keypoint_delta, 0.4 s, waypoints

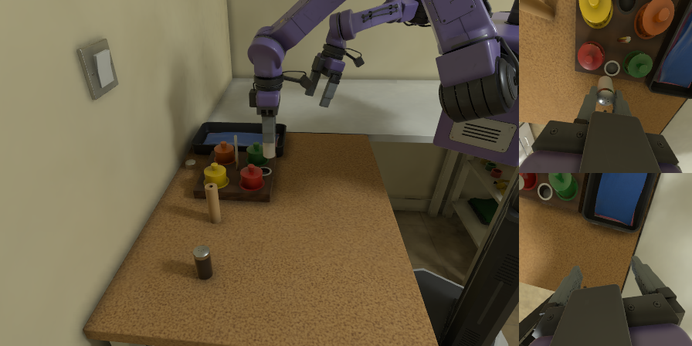R 168 369 986, -30 95 -10, -31 0 95, 92. L 15 380 759, 0 100 0, 12 0 99, 31. Base. Camera 532, -1 55 84, 100 3 0

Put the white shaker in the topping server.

R500500501 L486530516497500494499500502 B500500499
